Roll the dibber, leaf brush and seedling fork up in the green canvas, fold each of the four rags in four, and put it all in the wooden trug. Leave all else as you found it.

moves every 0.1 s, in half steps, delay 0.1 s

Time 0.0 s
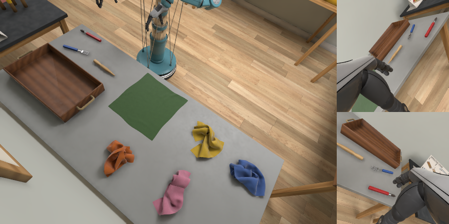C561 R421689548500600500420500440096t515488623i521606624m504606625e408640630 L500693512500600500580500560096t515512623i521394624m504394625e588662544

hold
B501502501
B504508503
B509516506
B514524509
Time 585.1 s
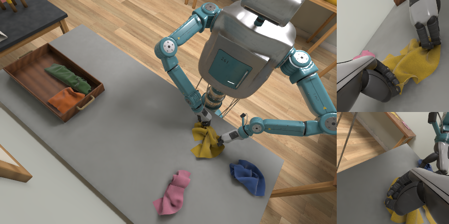C561 R580744369500600499587500450006t516539622i521558623m504562624e515655420 L606737336500600500593500536000t516459622i521444624m504444624e692655332

R497508502t500505499i500497500
R497506502m500498500
Rt500505498i500497499m500498500
Ri500496499m500497500
Rt500504499
R500508503
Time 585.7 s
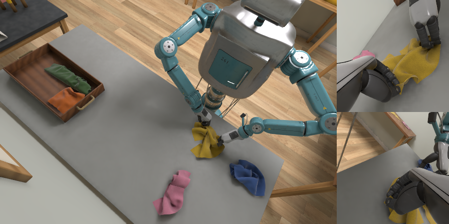C561 R580744369500600499587500450002t516542621i521557623m504559624e515655420 L606738336500600500593500536000t516459622i521444624m504444624e692655332

hold
Rt501505499m500498500
Ri500496499
hold
Rt501506498
R498508504i500495499m500498500
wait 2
Rm500497499
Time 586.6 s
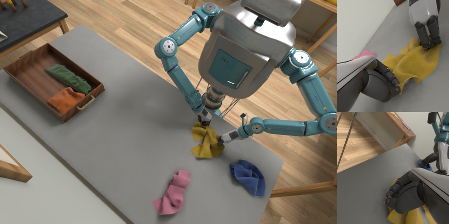C561 R580743369500600499587500450000t516542623i521556624m504557624e515655420 L606738336500600500593500536000t516459622i521444624m504444624e692655332

Rt500507498
hold
Ri499495498
R497504502 L500498500
R498500501503502500500 L500496500
R498496501502504499500i500494498 L499494498
R498490501500504500500t501507497 L499492498
R497484500500504500500 L499490498
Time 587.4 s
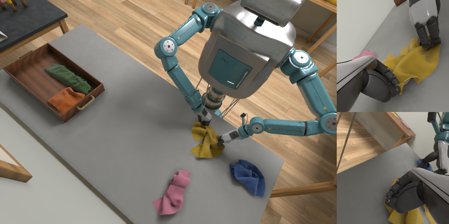C561 R580743370500600500586500449000t516542623i520556624m504557624e514655420 L606737336500600500593500536000t516459622i521444624m504444624e692655332

R499482498500504500500 L497488500
R498480497500504500500 L497486500
R496478498503504500500 L498486501
R496476498503508500500 L498484501
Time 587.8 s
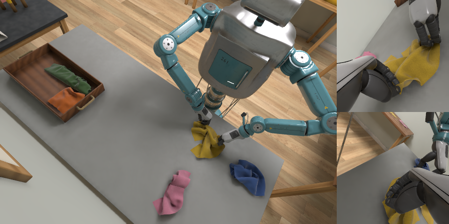C561 R579740369500600500584500446000t516542622i521556624m504557624e513652420 L605734336500600500593500536000t516459622i521444624m504444624e693654332

R496474498500510500500 L497482500
R493474498500516500500 L496478498500502500500
R490472497500522500500 L496478498
R486468498500526500500 L494476499500502500500
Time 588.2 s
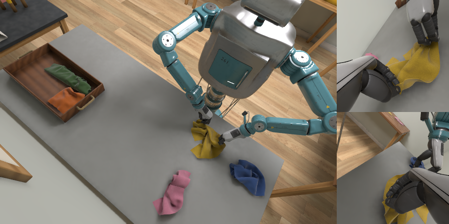C561 R578734369500600501580501440000t516542622i521556624m504557624e512648421 L605731336500600500594500535000t516459622i521444624m504444624e693652332

R483466498500526500500 L493472500500502500500
R478466497500526500500 L493470500
R476466498500526500500e483488520 L492468499500502500500
R473464497500524500500e481486524 L490468500
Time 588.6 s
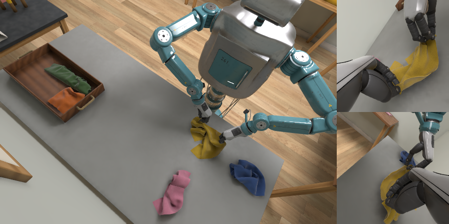C561 R575727368500600501568500426000t516542622i521556624m504557624e508647426 L604725336500600500594500534000t516459622i521444624m504444624e693649332

R473462497500524500500e484486522 L490468500500502500500
R470464497501524502500e484486522 L490466500
R470464497501522502500 L490466500500502500500
R472466499500520500500 L490466500
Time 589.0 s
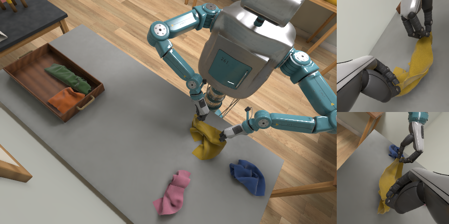C561 R569720368500600501553501415000t516542622i521556624m504557624e504644431 L602718335500600500594500533000t516459622i521444624m504444624e693647331

R472466499500520500500 L490468500500502500500e495476496
R472468499500518500500 L491470502
R473470497500516500500 L490472500502502499500
R476474498500514500500 L492474499
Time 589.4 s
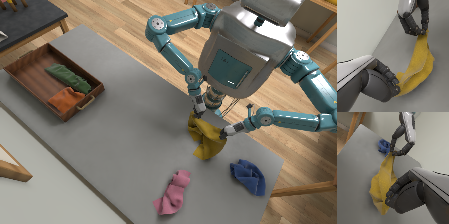C561 R563712367500600501541501409000t516542622i521556624m504557624e501641435 L600711335500600500595500532000t516459622i521444624m504444624e692642330

R480478500501512502500 L493478498500502500500
R487486500501508502500 L496488501
L498496501
hold
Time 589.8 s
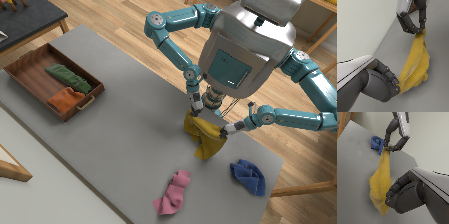C561 R559708367500600501533501406000t516542622i521556624m504557624e500639438 L598707335500600500595500531000t516459622i521444624m504444624e691640330

hold
hold
hold
hold
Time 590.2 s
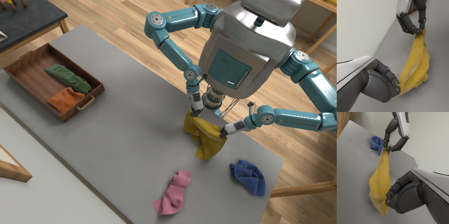C561 R559708367500600501533501406000t516542622i521556624m504557624e500639438 L598707335500600500595500531000t516459622i521444624m504444624e691640330

hold
hold
R497486500499502498500 L499486498
R494470499499504498500 L497470500500500503500
R490458500497506500500 L494460502
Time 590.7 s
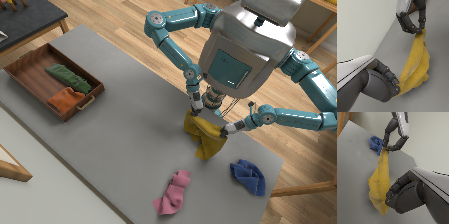C561 R559706367500600501532500405000t516542622i521556624m504557624e500638438 L598705335500600500595500531000t516459622i521444624m504444624e691640330

R488456501 L493458500
R483454500497506500500e494466519 L491454502500502500500
R481452502497506500500e494466522 L487452502
R479448505499508498500 L485450504500502503500
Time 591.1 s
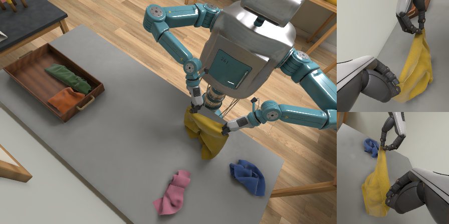C561 R556697367501600499528499404000t516542622i521556624m504557624e499633441 L596696335499600500595501530000t516459622i521444624m504444624e692637330

R476448505500508500500 L484450505
R474448505498508501500 L480450507500502503500
R470450507497508500500 L478450507
R468452511497508500500 L475452506500500503500
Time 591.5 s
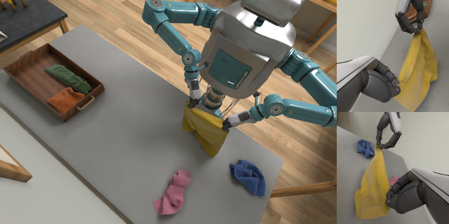C561 R551686368501600497523497403000t516542622i521556624m504557624e498627446 L593686337497600500596503529000t516459622i521444624m504444624e689633330

R466452511497508500500e495492521 L473454507498500504500e476472498
R466456511497508500500e494480539 L472458509
R464462512497508500500 L472462509498502501500
R462466513497506500500 L470466510500502503500
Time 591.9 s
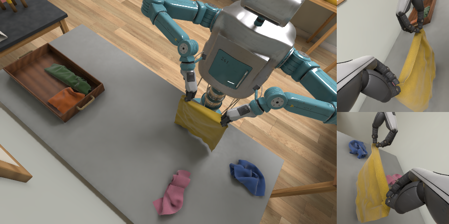C561 R544676370501600495517495402000t515542622i521556624m504557624e496624454 L587676338495600499596505529000t516459622i521444624m504444624e685627329

R461468514497504500500 L467466512
R458472517497504500500 L465472513500500503500
R456474518 L464474515
R454476519500504500500 L462478516500500503500e461474501
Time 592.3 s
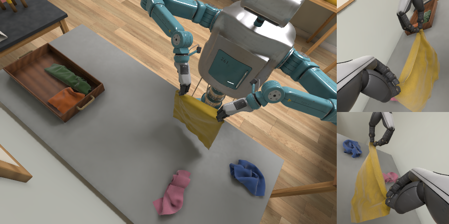C561 R535670373501600493514493401000t515542622i521556624m504557624e495623462 L580670341493600498596507528000t516459622i521444624m504444624e678624328

R455480521498504501500 L462480516e461478501
R460484520497504500500 L464482515
R462488519 L465486513498500501500
R464488515500502500500 L467488512
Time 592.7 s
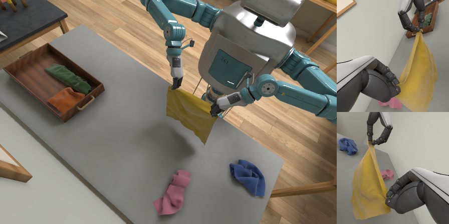C561 R526666377501600492511491401000t515542622i521556624m504557624e494624471 L572666344492600498596508528000t516459622i521444624m504444624e670620328

R468490514500502500500 L473492510500500503500
R480496510 L485494506
R494500505 L495498504
hold
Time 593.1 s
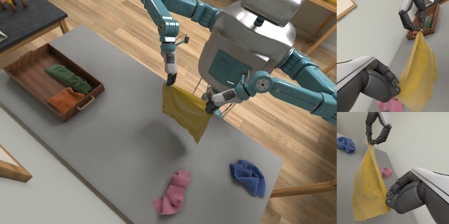C561 R521665379501600491511491401000t515542622i521555624m504557624e494625476 L567664346491600498596509528000t516459622i521444624m504444624e664619329

hold
hold
hold
hold
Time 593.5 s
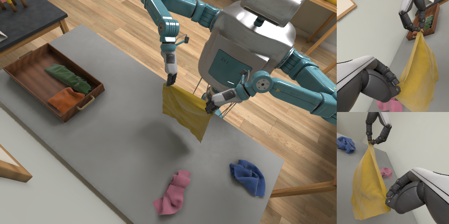C561 R521665379501600491510491401000t515542622i521555624m504557624e494625476 L567664346491600498596509528000t516459622i521444624m504444624e664619329

hold
hold
hold
hold
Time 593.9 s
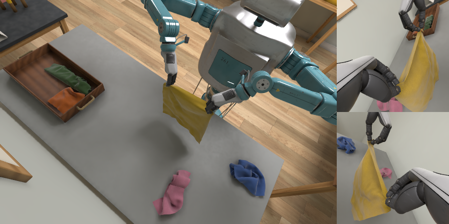C561 R521665379501600491510491401000t515542622i521555624m504557624e494625476 L567664346491600498596509528000t516459622i521444624m504444624e664619329

hold
hold
hold
hold
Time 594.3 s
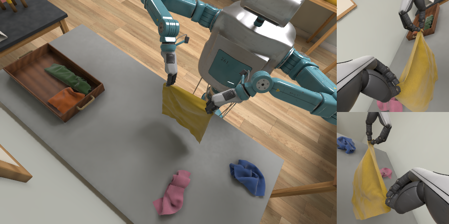C561 R521665379501600491510491401000t515542622i521555624m504557624e494625476 L567664346491600498596509528000t516459622i521444624m504444624e664619329

hold
hold
hold
hold
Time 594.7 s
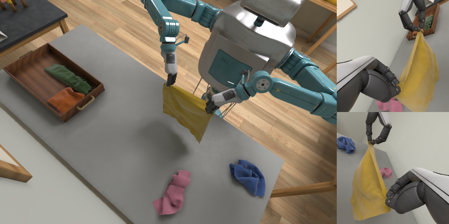C561 R521665379501600491511491401000t515542622i521555624m504557624e494625476 L567664346491600498596509528000t516459622i521444624m504444624e664619329

hold
R493510508 L493512508
R486522515498500501500 L488524517
R480530520 L481532522
R480532520 L480532520
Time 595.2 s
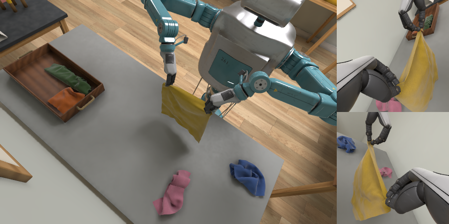C561 R520667381501600491510491401000t515542622i521555624m504557624e493627478 L566667347491600498596509528000t516459622i521444624m504444624e662620328

R485534514 L485536514499500498500
R489538506e500508510 L490540507
R488540494 L489542496
R485542484 L485544484500502503500
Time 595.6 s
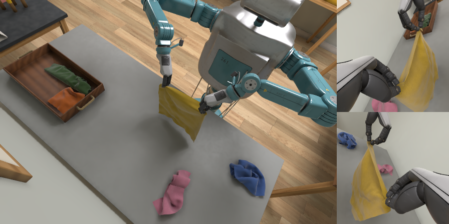C561 R517674384501600491511491401000t515542622i521555624m504557624e493630481 L563674350492600497596508528000t516459622i521444624m504444624e657623328

R478546474497500500500 L480546470e490522497
R474544465 L475544463500500503500e486524498
R471544461496500501500 L471542461e488526497
R470542460 L471542461498500504500e488532497
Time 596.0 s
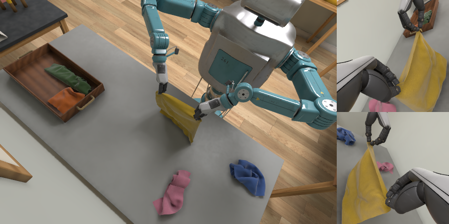C561 R512683379501599490511490401000t515542622i521555624m504557624e493632478 L559683345491600497596510527000t516459622i521444624m504444624e655628327

R469538458496502501500 L472540459498500504500e484528499
R469538458 L471538457498500504500e483526500
R466536458494500499500 L468536454499500506500e481524502
R466536458 L467536455499500506500
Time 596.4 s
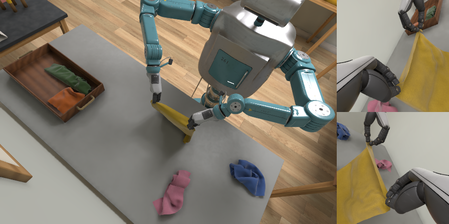C561 R506691370501599487510487401000t515542622i521555624m504557624e492635470 L552692337489599496595512527000t516459622i521444624m504444624e651633327

R466536458496500501500 L469536455
R468536457496500501500 L469536458498500504500
R469534458496500501500 L470536460498500504500
R470534460496500501500 L470536460498500504500
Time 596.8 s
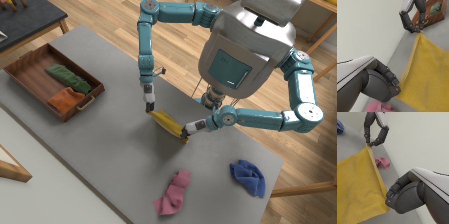C561 R499699361502599485511485402000t515542622i521555624m504557624e493640462 L546699327486599496595515527000t516459622i521444624m504444624e646639328

R473534463494502499500 L473534460498500504500
R474534465 L475534463498500504500
R473532467496500501500 L477530465498498504500
R475530469 L477530469498500504500
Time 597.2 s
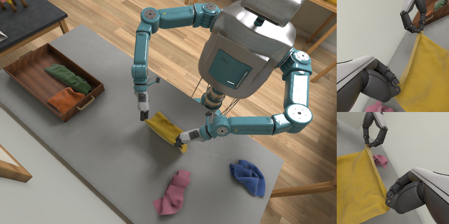C561 R494706353502598482510482402000t515542622i521555624m504557624e494646454 L540706319484599495595517527000t516459622i521444624m504444624e641644329

R477528472496500501500 L479526471499500506500
R480524473 L481524472
R482522476 L482522476
R485520479 L485520479498500501500
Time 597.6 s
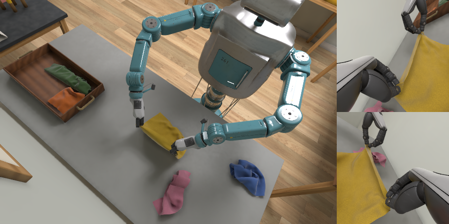C561 R489712346502598480510480403000t515542622i521555624m504557624e497653447 L535712313481598495594520527000t516459622i521444624m504444624e636649332

R490512487497500500500 L490512487e485506506
R496504495e501498494 Le494498502
Re498492501
L500500500
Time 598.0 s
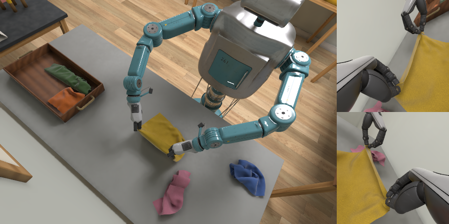C561 R487715343503598479511479403000t515542622i521555624m504557624e499656444 L533715310480598494594520527000t516459622i521444624m504444624e633651333

hold
hold
hold
R492484499 L492484499500500503500
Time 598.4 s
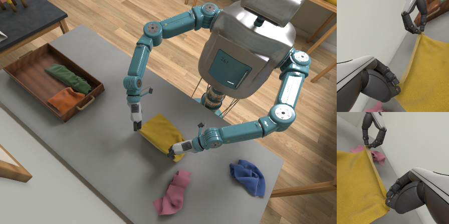C561 R487715343502598479510478403000t515542622i521555624m504557624e499655444 L533715310480598494594521527000t516459622i521444624m504444624e633651333

R482470499497500500500 L483468498
R475456496496502501500 L476452495499500506500
R475450496494502499500 L475448493499500506500
R478440491494500499500 L478442491499500508500
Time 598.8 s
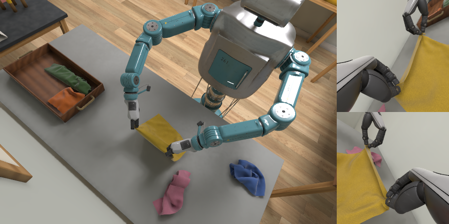C561 R483708343502597477510477403000t515542622i521555624m504557624e498654444 L530708309478597494594523527000t516459622i521444624m504444624e631649334

R482438489494500499500 L483442488499500508500
R488438487493500500500 L488444487498500507500
R490442487493500500500 L490448487498500507500e499474498
R490448490494500499500 L493454490
